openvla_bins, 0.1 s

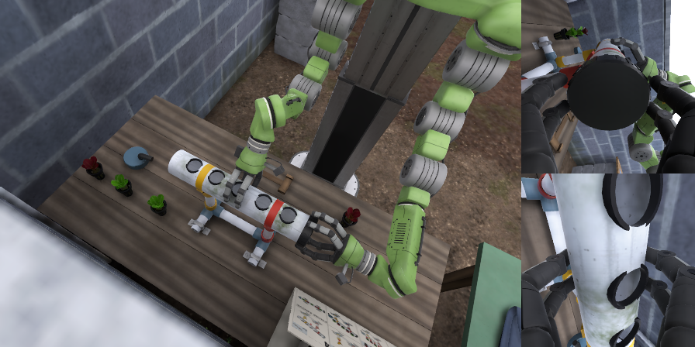R -59 61 851, -33 84 43, -37 30 -88, 72, tips 18 -44 146, 18 44 146, -18 44 146, -18 -44 146. L 128 158 809, -87 -45 20, 17 -67 -73, 93, tips 18 55 147, 18 -54 147, -18 -54 147, -18 55 147. Base. Camera 1825, 8 -49 -87

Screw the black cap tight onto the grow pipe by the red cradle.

128 128 128 128 128 128 115 128 128 128 128 128 128 128 128 128 128 128 128 128 128 128 157 142 122 189 128 128 128 128 128 128 128 128 128 128 128 128 128 128 128
